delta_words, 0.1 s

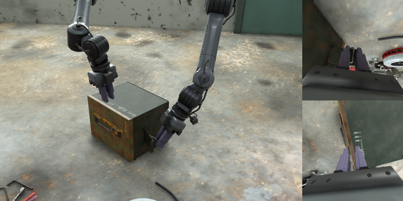R -161 544 1023, 12 99 11, 72 -16 68, 17. L 34 686 931, -52 84 -15, 28 0 -96, 18. Base. Camera 790, 0 48 88, 100 -1 0

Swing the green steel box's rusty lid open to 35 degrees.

R left 27 down 7 near 20 tipaway 4 tipright 3 L right 13 up 20 away 2 tipaway 0 B500500500
